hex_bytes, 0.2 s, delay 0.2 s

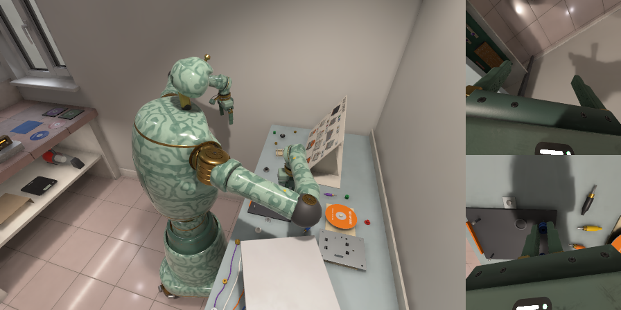R 203 808 727, -1 100 0, 100 1 -5, 15. L -76 723 1234, 1 100 1, -46 0 89, 110. Base. Camera 857, -3 63 78, 100 5 0

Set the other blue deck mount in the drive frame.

7FE7FC825800800800E8C800800800800800800000800800800
